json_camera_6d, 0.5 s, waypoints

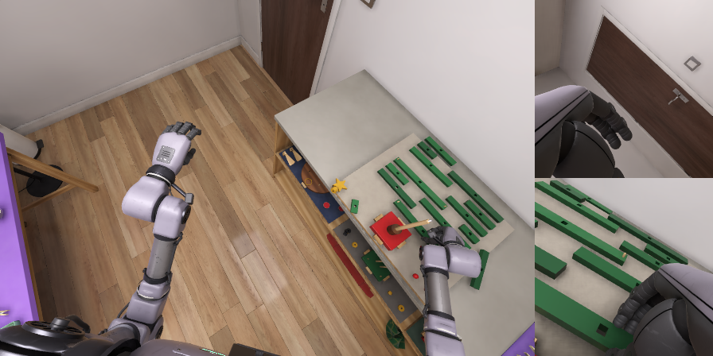R 618 221 813, -7 25 97, 85 -49 19, 20, tips 15 26 124, 22 62 125, 5 61 125, -11 40 61, -27 38 56. L -214 -105 617, 8 -38 92, -29 88 38, 42, tips 15 -18 124, 23 -76 125, 5 -75 125, -13 -76 122, -34 -76 109. Base. Head 13 69. Camera 882, 0 -36 -93
{"right": {"position": [0.618, 0.221, 0.813], "rotation": [-0.522, -0.834, 0.176, 0.850, -0.492, 0.191], "gripper": 0.020, "thumb": [0.015, 0.026, 0.124], "index": [0.022, 0.062, 0.125], "middle": [0.005, 0.061, 0.125], "ring": [-0.011, 0.040, 0.061], "little": [-0.027, 0.038, 0.056]}, "left": {"position": [-0.214, -0.105, 0.617], "rotation": [0.954, 0.297, 0.039, -0.288, 0.878, 0.383], "gripper": 0.042, "thumb": [0.015, -0.018, 0.124], "index": [0.023, -0.076, 0.125], "middle": [0.005, -0.075, 0.125], "ring": [-0.013, -0.076, 0.122], "little": [-0.034, -0.076, 0.109]}, "base": [0.000, 0.000, 0.000], "head": [0.233, 1.200]}

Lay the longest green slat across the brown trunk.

{"right": {"position": [0.618, 0.213, 0.790], "rotation": [-0.522, -0.834, 0.176, 0.850, -0.491, 0.192], "gripper": 0.005, "thumb": [0.018, 0.053, 0.114], "index": [0.021, 0.049, 0.120], "middle": [0.005, 0.046, 0.118], "ring": [-0.012, 0.042, 0.056], "little": [-0.027, 0.039, 0.052]}, "left": {"position": [-0.213, -0.105, 0.617], "rotation": [0.954, 0.296, 0.039, -0.288, 0.878, 0.383], "gripper": 0.042, "thumb": [0.015, -0.018, 0.124], "index": [0.023, -0.075, 0.125], "middle": [0.005, -0.075, 0.125], "ring": [-0.014, -0.076, 0.122], "little": [-0.034, -0.076, 0.109]}, "base": [0.000, 0.000, 0.000], "head": [0.233, 1.200]}
